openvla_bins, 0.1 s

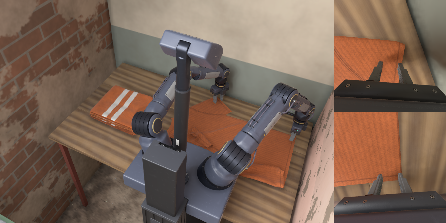R 688 135 1701, 0 70 71, 45 -64 62, 39. L 313 -73 1910, 0 70 71, 86 -37 36, 39. Base. Camera 1340, 0 -70 -71

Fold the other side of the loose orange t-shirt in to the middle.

128 130 130 128 128 128 91 128 129 129 128 128 128 90 128 128 128
